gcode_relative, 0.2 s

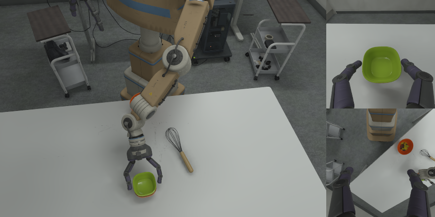R 346 2 429, 0 0 -100, 0 100 0, 126, tips 0 -74 146, 0 74 147. L 590 457 55, 48 59 -64, 77 -63 0, 95, tips 0 58 146, 0 -54 147. Camera 780 688 914, -47 -36 -80, -61 79 0

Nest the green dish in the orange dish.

T2 G91 G1 X0.0 Y0.0 Z0.0 A0.0 B0.0 C0.0 S94.3
T2 M100 (thumb) 0.0 -1.2 0.0
T2 M100 (index) 0.0 2.0 0.2
